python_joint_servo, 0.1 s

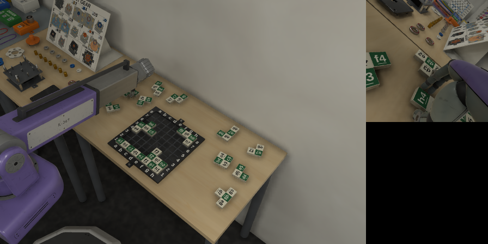R joints 1 74 208 41 -73 -95, 716 103 817, 1 4 -100, 15 99 4, 39, tips 15 21 122, 24 74 123, 6 74 123, -9 32 78, -18 32 70. Torso joints 702. Base. Camera -172 -684 1907, 59 32 -74, 50 -87 2
arm.servo_j([0.026, 1.293, 0.208, 0.716, -1.277, -1.659])
arm.gripper.move(0.039)
arm.move_thumb(0.015, 0.021, 0.122)
arm.move_index(0.024, 0.074, 0.123)
arm.move_middle(0.006, 0.074, 0.123)
arm.move_ring(-0.009, 0.032, 0.078)
arm.move_little(-0.018, 0.032, 0.070)
torso.move(0.702)
base.move(0.000, 0.000, 0.000)

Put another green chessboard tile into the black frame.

arm.gripper.move(0.033)
arm.move_thumb(0.015, 0.025, 0.122)
arm.move_index(0.024, 0.070, 0.123)
arm.move_middle(0.006, 0.069, 0.123)
arm.move_ring(-0.009, 0.031, 0.077)
arm.move_little(-0.018, 0.033, 0.070)
